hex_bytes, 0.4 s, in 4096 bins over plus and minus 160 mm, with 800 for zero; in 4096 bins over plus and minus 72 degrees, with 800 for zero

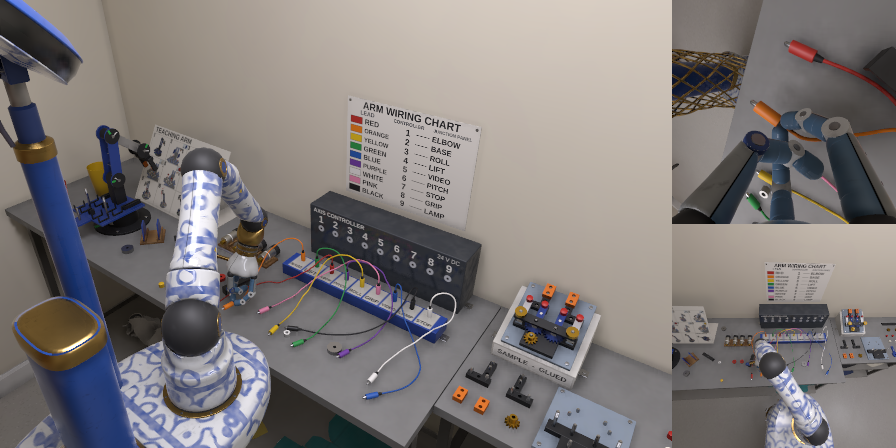R -280 993 1171, -25 93 -28, 64 38 67, 14, tips 0 28 102, 8 0 142, -9 0 142. Base. Camera 1841, 0 53 85, 100 -1 0

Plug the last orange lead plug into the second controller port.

79284F5137847F3603E66800800800800800800800800800800800800
